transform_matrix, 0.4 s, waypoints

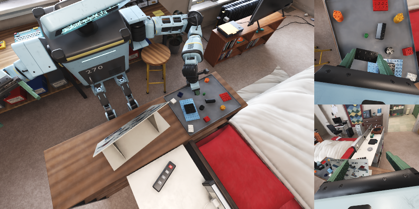R 387 -299 490, 86 39 -34, 42 -91 2, 110. L 414 486 94, 17 37 -91, 90 -43 -1, 62. Base. Camera 775 -24 896, -42 24 -87, 48 88 1
right matrix: 0.302 0.420 0.856 0.387 0.164 -0.907 0.388 -0.299 0.939 0.023 -0.343 0.490; gripper: 0.110
left matrix: 0.396 0.903 0.168 0.414 0.824 -0.430 0.370 0.486 0.406 -0.008 -0.914 0.094; gripper: 0.062
base: 0.000 0.000 0.000

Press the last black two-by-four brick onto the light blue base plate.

left matrix: 0.742 0.588 0.322 0.451 0.537 -0.809 0.240 0.452 0.402 -0.006 -0.916 0.097; gripper: 0.052
